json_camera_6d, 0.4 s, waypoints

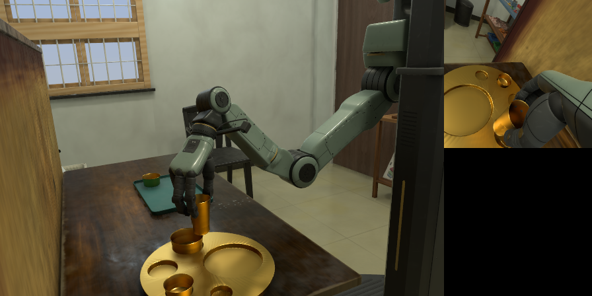R -57 137 822, 6 96 26, -52 25 -81, 45, tips 19 22 149, 31 87 150, 8 86 150, -13 52 67. Base. Camera 1185, -5 -97 -25
{"arm": {"position": [-0.057, 0.137, 0.822], "rotation": [0.850, 0.088, -0.520, -0.524, 0.250, -0.814], "gripper": 0.045, "thumb": [0.019, 0.022, 0.149], "index": [0.031, 0.087, 0.150], "middle": [0.008, 0.086, 0.150], "ring": [-0.013, 0.052, 0.067]}, "base": [0.000, 0.000, 0.000]}

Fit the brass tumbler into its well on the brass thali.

{"arm": {"position": [-0.032, 0.163, 0.729], "rotation": [0.878, 0.075, -0.473, -0.476, 0.242, -0.845], "gripper": 0.030, "thumb": [0.020, 0.033, 0.147], "index": [0.030, 0.081, 0.149], "middle": [0.007, 0.080, 0.148], "ring": [-0.013, 0.052, 0.067]}, "base": [0.000, 0.000, 0.000]}
